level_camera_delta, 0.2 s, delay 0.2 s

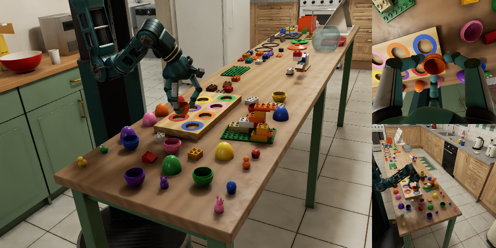R -45 384 984, 0 100 0, -97 0 -26, 45, tips 0 -30 152, 27 16 152, -27 16 152. Base. Camera 487, -3 41 91, 100 8 0

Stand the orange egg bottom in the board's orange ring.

R558500567500493499485t500510497i488493495m512493495 B500500500
